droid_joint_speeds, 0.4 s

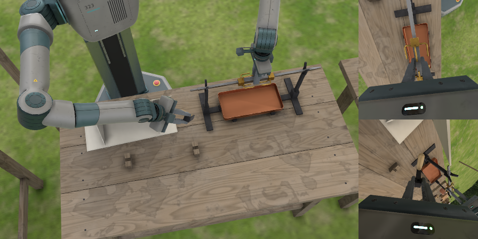R joints 99 20 -116 102 -76 28 45, 583 98 212, 3 62 -78, -46 70 54, 22. L joints 103 64 -111 103 -87 79 -70, 569 436 219, 0 0 -100, -95 31 0, 18. Torso joints 787. Base. Camera 1164 -158 1492, -41 16 -90, 46 88 -5

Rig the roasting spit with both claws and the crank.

[0.32, -0.26, -0.09, 0.31, -0.56, 0.08, 0.02, 1.00, 0.00, 0.00, 0.00, 0.00, 0.00, 0.00, 0.00, 1.00, 0.000, 0.000, 0.000, 0.000]
